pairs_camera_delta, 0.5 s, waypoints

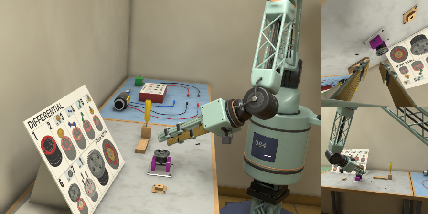R 29 104 1386, -81 34 48, -57 -28 -77, 42. Base. Camera 584, 7 -96 -28

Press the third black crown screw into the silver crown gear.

position x=+4 y=-3 z=+36 rotation rx=-30.6 ry=+31.9 rz=-0.5 grip=-12 | base forward=+0 left=+0 turn_left=+0.0
